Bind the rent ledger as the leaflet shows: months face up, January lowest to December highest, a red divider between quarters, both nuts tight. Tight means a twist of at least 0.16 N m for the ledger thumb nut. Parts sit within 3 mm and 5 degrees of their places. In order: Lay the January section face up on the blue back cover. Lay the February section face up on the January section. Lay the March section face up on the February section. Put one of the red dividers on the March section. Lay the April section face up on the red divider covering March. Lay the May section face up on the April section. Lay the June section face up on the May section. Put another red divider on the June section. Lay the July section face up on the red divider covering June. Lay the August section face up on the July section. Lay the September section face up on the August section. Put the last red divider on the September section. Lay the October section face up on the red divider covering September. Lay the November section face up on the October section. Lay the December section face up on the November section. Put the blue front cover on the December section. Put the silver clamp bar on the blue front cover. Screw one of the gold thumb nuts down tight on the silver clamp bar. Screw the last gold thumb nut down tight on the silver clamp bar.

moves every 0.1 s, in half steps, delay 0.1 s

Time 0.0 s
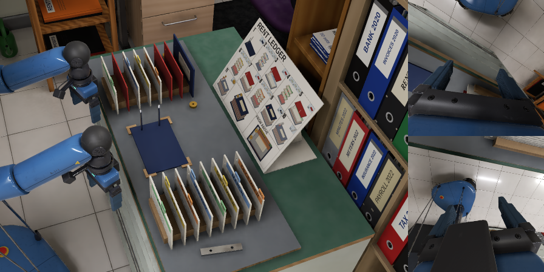C550 R450809452500600500569500427094e377776430 L424809531500600500431500572094e347769517

hold
R506502515506502494500 L509498495496490497500
R517506539517506486500 L522494490491476491460
R526506568529512479500 L540486485483460486460
R531502593543518474460 L554480481475444484460
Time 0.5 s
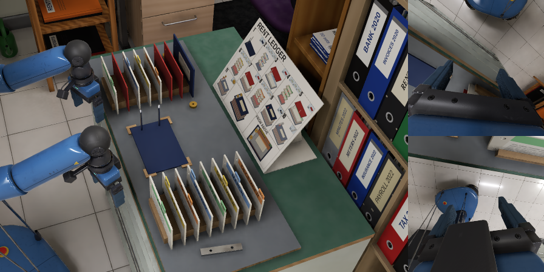C550 R453810461510599512565503424094e375775429 L428808529506600494420509559094e349768518

R532494606550522474460 L563476481470434483500
R527484609554524477460 L565472484468432484500
R519474608557526479462 L563468490465434487460
R513468605560528485500 L564466496464434488460
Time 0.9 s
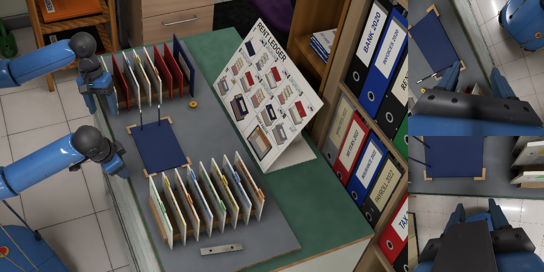C550 R459808484531584544553523418054e370774425 L442802526524594478404527509050e353766521

R504464601562528488500 L567464501464434488472
R495464597564526492500 L567462506461434487500
R486464593565524493500 L568460508459436488500
R476466589564522496500 L569460512457438489500
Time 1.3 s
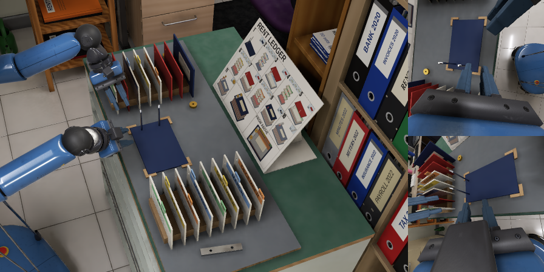C550 R459800505547555569540556427028e366773418 L457794527545583468416528454022e356764523

R464466580565518498500 L568458515456438490500
R455468567567514497500 L567458517454440491500
R455472546559506495500 L553466514461452492500
R463478528544500496500 L533476509476470495500
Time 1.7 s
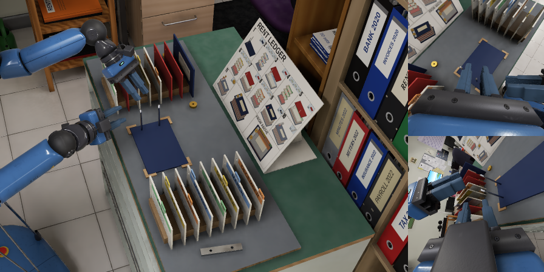C550 R451794520556519581535583456028e369772410 L471785530564570467445511417022e359762526

R479488512524500498500 L517486506486482496500
R489494504509500500500 L515488506488486495500
L512492505491490496500
L506494503
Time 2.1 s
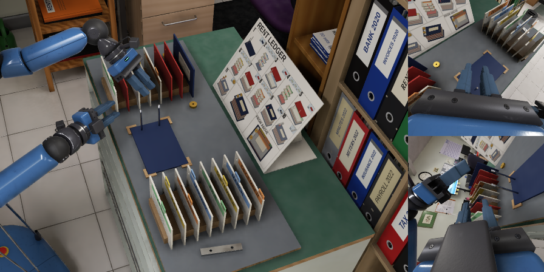C550 R448792521556510582536587465028e369771409 L475783531569565468455504411022e360761526

L503498501498498501500
hold
hold
R515494489513510499500
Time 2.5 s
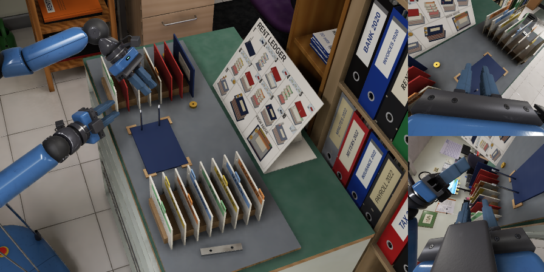C550 R448792521556510582536587465028e369771409 L475783531569565468456503410022e360761526

R528490480528518500500
R527486474538518499500
R518482471544514496500
R507478471545510495500
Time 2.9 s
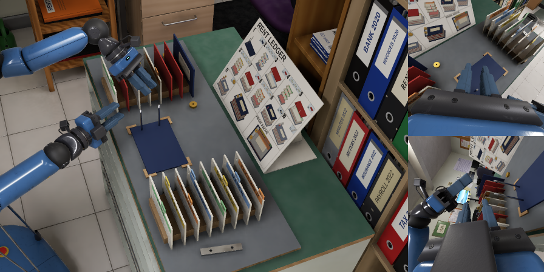C550 R453789516566488574533593485028e370772410 L475783531569565468456503410022e360761526

R497476470547504494500
R482474469550496491500
R471474468549490489500
R460476470547484490500
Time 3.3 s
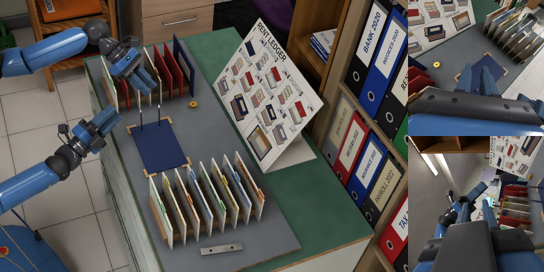C550 R450784509563459566538590520028e372773412 L475783531569565468456503410022e360761526

R454478471545478491500
R451482475539476492500
R455486477532478491500
R464490481524482494500
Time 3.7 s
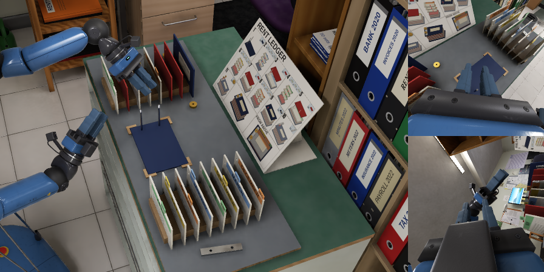C550 R439780503549437560537577551028e373773413 L475783531569565468456503410022e360761526

R474494487516486496500
hold
R497498499
hold
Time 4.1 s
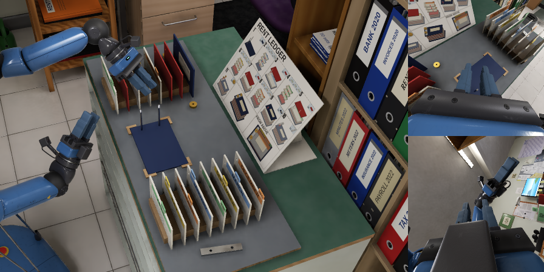C550 R436779502544432558535573559028e373773414 L475783531569565468456503410022e360761526

hold
hold
B502502494
B507505483
B512508471
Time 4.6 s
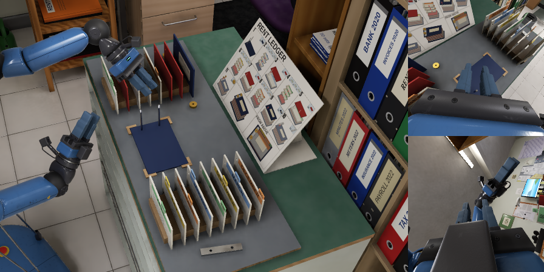C550 R437779500545431557537573558028e372773414 L477782529569565466454503411022e362761527

B516511460
B521514450
B525516441
B527518434
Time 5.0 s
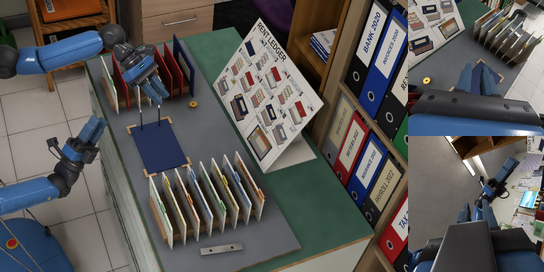C550 R445779495553432550545573552028e368773419 L489783518563565457441503419022e375761532

B529519428
B531520425
B531520424
B531519424
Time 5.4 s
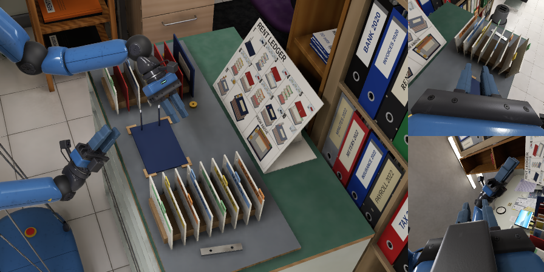C550 R455779485563432536556573540028e363773428 L503783497551565444425503434022e395761537

L500500500 B530519426
B528518431
R499500498 B525517438
B522514446
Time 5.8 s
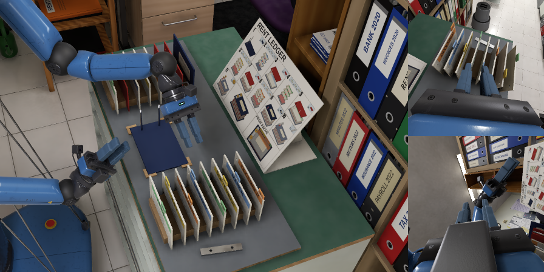C550 R462779473570432522563573528028e360773437 L511783475538565434412503452022e414761537

B518512455
B514509466
B509507478
B504503490
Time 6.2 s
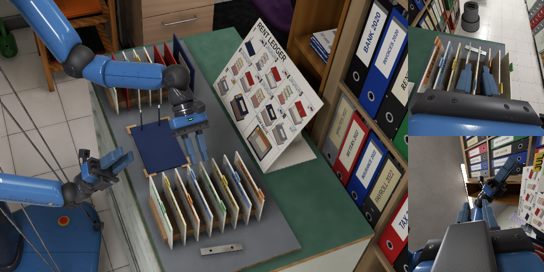C550 R465779466572432515565573521028e360773442 L514783463531565430408503462022e424761535

hold
hold
hold
hold
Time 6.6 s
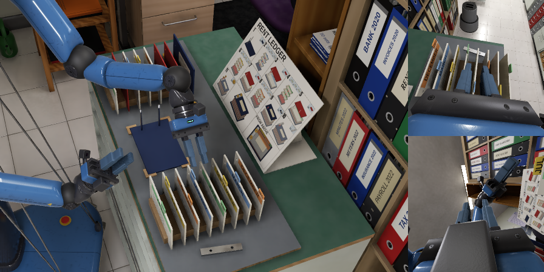C550 R465779466571432514566573520028e360773442 L514782462531565430408503462022e424761535

hold
R497510502500498500500 L496520509505500504500
R488520502 L488542516509498509500
R485522502500496500500 L485560515512498509500
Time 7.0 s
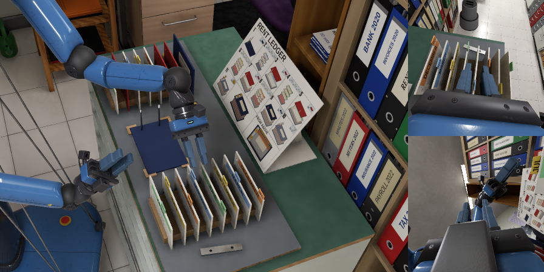C550 R464782466571432515565573521028e360773442 L513787464529568433408501461022e423762535

R487520501 L486572512511500508500
R493512499 L492580507508500507500
R498504501 L497582504506500503500
L501568502
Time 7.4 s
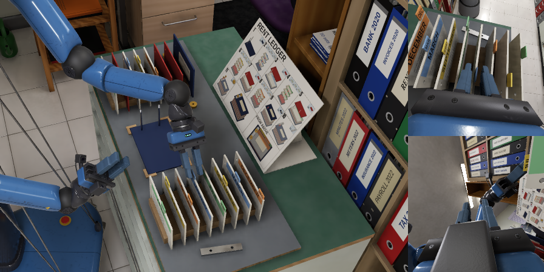C550 R462784466571432516565573522028e361774442 L511804466526574437408500461022e423762535

L499552503503500501500
L498526501
hold
hold
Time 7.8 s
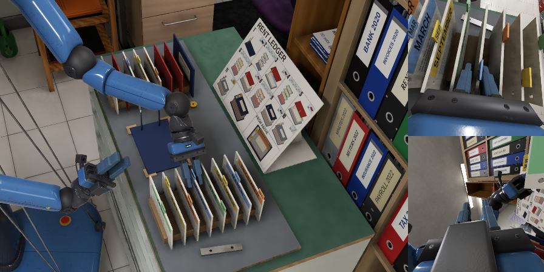C550 R462784467571432516565573522028e361774442 L511811466525574438408500462022e423762535

L500500500500498500478
hold
L500500500500500500500
hold
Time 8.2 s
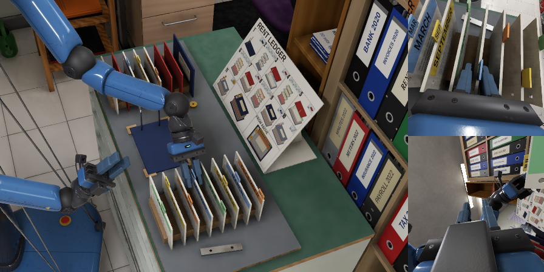C550 R462784467571432516565573522028e361774442 L511811466526574438408500461009e423762535

hold
hold
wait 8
L500494500
L500472500499500498500
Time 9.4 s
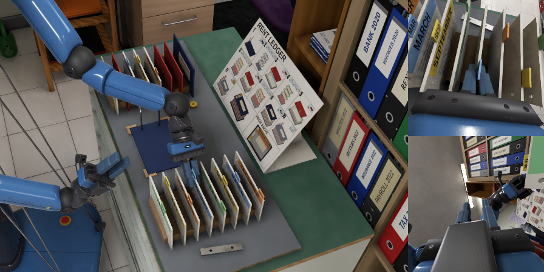C550 R462784467571432516565573522028e361774442 L511811466526575438408499461009e423762535

L502444499496500497500
L502416499494500497500
L502396499494500497500
L499388498492500498500
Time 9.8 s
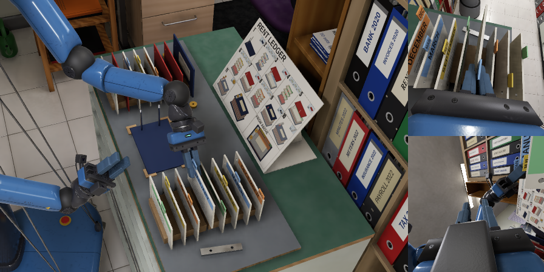C550 R462784467571432516565573522028e361774442 L511794466527572436408500461009e422762535

L494390501491500500500
L473416508489502513500
L451448516487504526500
L439474523485504534500
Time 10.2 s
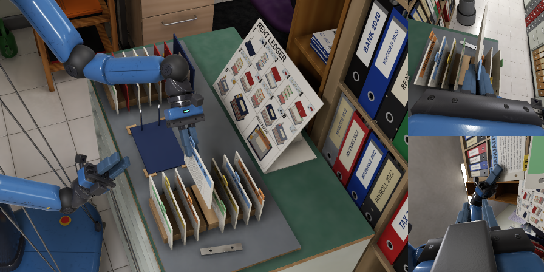C550 R462784466571432516565573522028e361774442 L506776467521569430408489462009e423762537

L436486524487504537500
L436492524487504537500
L436494524487504537500
L436492524487504537500
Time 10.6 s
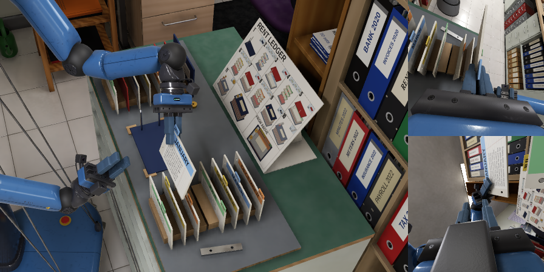C550 R462784467571432516565573522028e361774442 L492773473501564423414461467009e420765541

L434492525487504537500
L434492525485504538500
R501496502 L436492524486504536500
R516484505 L447492520489504529500
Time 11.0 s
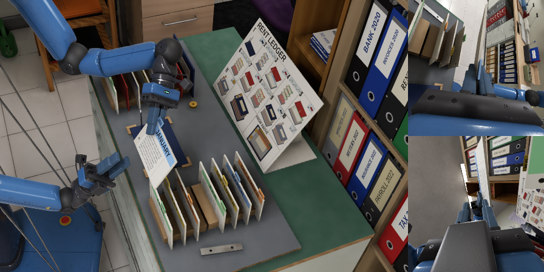C550 R463784467571432516565573522028e361774442 L476771479481552417429434475009e415768545

R532468507 L460494515490504524500
R547454510501500497500 L479496507494502515500
R555446513
R552450510 L500500500
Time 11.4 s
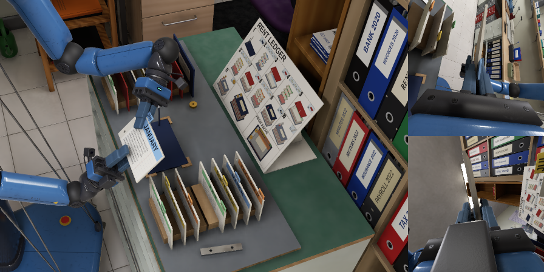C550 R472775469570431516566572522028e364774443 L473771480476548416435428477009e413769547

R539462508
R521478504
R504492503
hold
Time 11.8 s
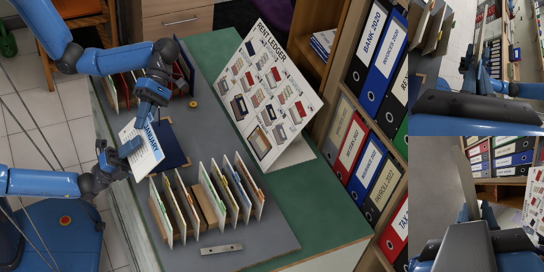C550 R477770470570431516566572522028e366775443 L473771481476548416435428477009e413769547

R498500501500500500472
R500500500
hold
hold
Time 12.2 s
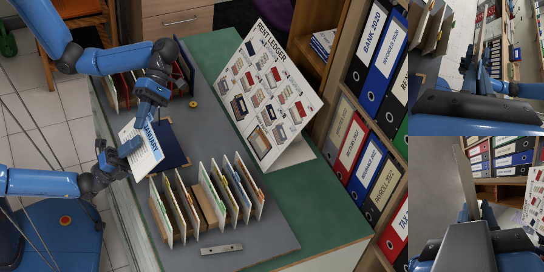C550 R477770470570431516566572522024e366775443 L473771480476548416435428477009e413769547

hold
hold
L500498500500500500513
hold
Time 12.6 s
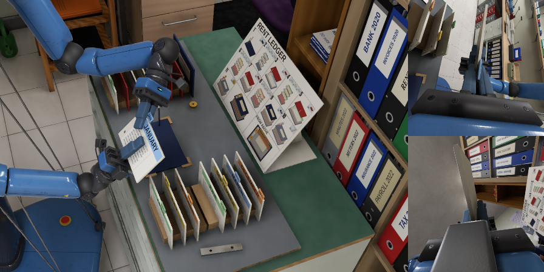C550 R477770470570431516566572522009e366775443 L473771480476548416435428477009e413769547

L500500500
hold
R497502499 L501498502
R487516501499500503500 L512486514
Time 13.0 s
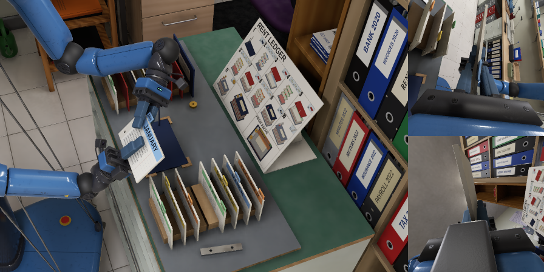C550 R477771470571431516566572522009e366775443 L473770481476548416435428477022e413769547

R476530506497500506500 L524480530500500496500
R484536532494500517500 L526496559503498485500
R499536556491500525500 L521520582506494474500
R509536569490500531500 L512534592508494470500
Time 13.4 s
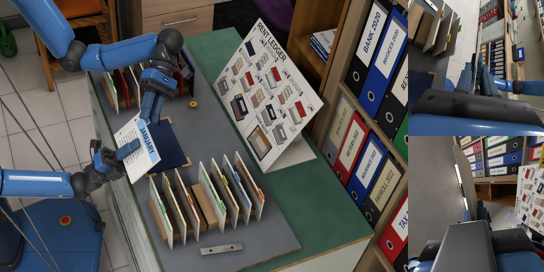C550 R475779478580443519554582518009e363774440 L478771495485553416426438474022e414769551

R511534572488500532500 L504540594510494469500
R510534570488500532500 L498540595512496468500
R509534569489498534500 L494540595513496470500
R510534568489498534500 L488540594516496471500
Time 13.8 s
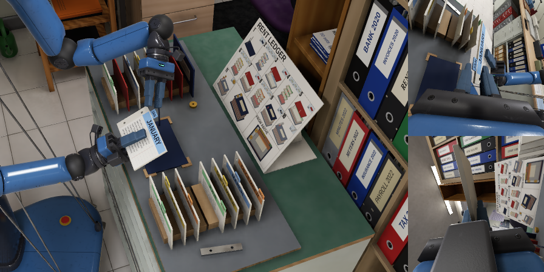C550 R477786492590463522535593512009e366774435 L478779514500561420416457467022e404772556

R510534568488500532500 L483538592518498471500
R509534569488500532500 L477534593519500473500
R509536569488500532500 L470532595520500475500
R517538566491498528500 L464532591523500476500
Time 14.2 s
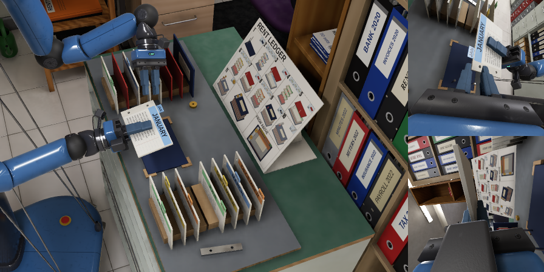C550 R479793507596488524512599504009e372775436 L474787534514569429410480462022e393775558

R527540556492500523500 L458530585524502477500
R533534539494500515500 L463522569520502482500
R533526523498500508500 L470516549515502487500
R521514509 L484508525
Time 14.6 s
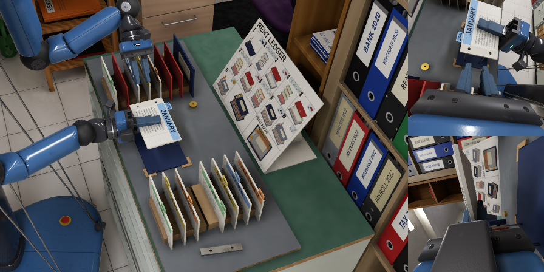C550 R485801516597500525500600500009e379776444 L466792550524576440408499461022e382776557

L495504507504500500500
R500500500 L499500498
hold
L498502501
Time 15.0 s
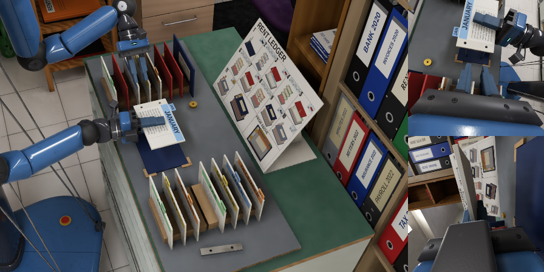C550 R486801516597500524500600500009e380776445 L465792550525577441408500461022e382776557

R497498499 L497520506503500501500
R495498498 L494542515505500502500
R495500498 L491562521509500504500
R499504498 L489574525512500505500
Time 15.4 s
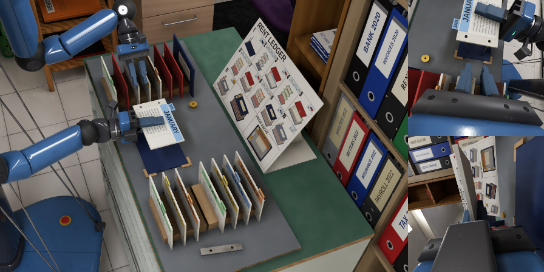C550 R486801516597500524500600500009e379776444 L464801553523580444408500461022e380776556

R500506500 L488566523511500503500
R500506500 L491550517508500502478
R500510500500498500500 L496528509
R500510500
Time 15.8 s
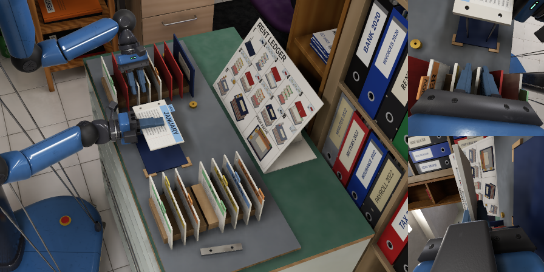C550 R486803516597500525500600500009e380776445 L462812557521583449408500462022e378776555

R500506500
L499498498501500502500
L500498500
hold
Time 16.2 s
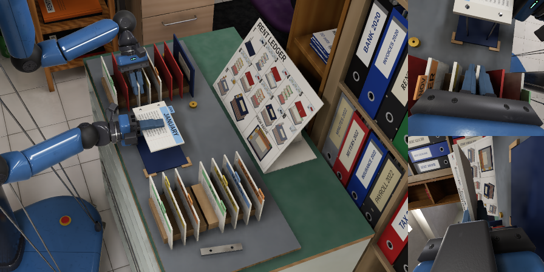C550 R486804516597500525500600500009e380776445 L462812557521583449408499461009e378776555

hold
hold
R500508500500500500540
R500518500500500500540
R500526500500500500540
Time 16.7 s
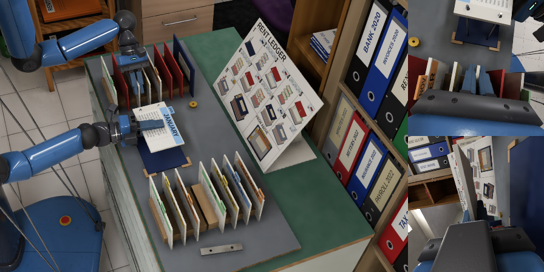C550 R486806516597500525500600500018e380776445 L462812557521583449408499461009e378776555

R499530498500500500540
R499530498500500500531
R500526500
R502520499
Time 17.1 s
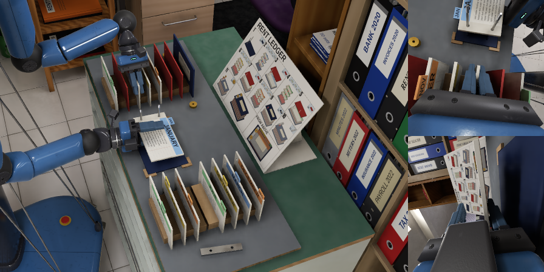C550 R486812516597500525500600500061e382776447 L462812557521583449408499461009e378776555

R504512491 L502496499499500498500
R516506463 L504474491496500497500
R527502434 L509448479493500495500
R535500416 L515424466490500494500
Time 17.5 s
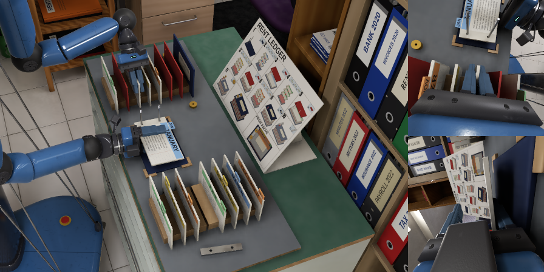C550 R489814509597500525500600500064e380776446 L463806555522581446408500461009e378776555

R539500410 L519408457485500494500
R537498415 L519402453484500493500
R528496427500502500464 L518400451484500493500
R498484448501502497500 L520398450483502494500
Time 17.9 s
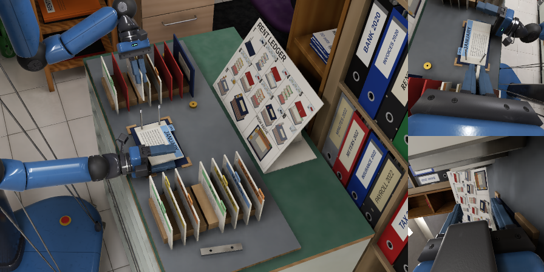C550 R497814491597500525500600500064e376776445 L467785545527574438408500461009e383776557

R467470470502500495500 L520402450481502495500
R448460488502496483500 L519416436483502503500
R442454498504494470500 L518434421484502512500
R443454504507492464500 L516462411483504523500
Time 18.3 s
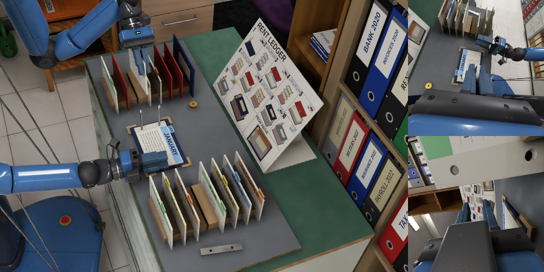C550 R487806487595488527512599502028e367775440 L471767531524566429408493462009e394775559

R446456510509492463500 L513486405484504532500
R447458511509492463500 L514496403485504534500
R447456511508492461500 L513498405485504534500
R447458511508492461500 L513496405485504534500
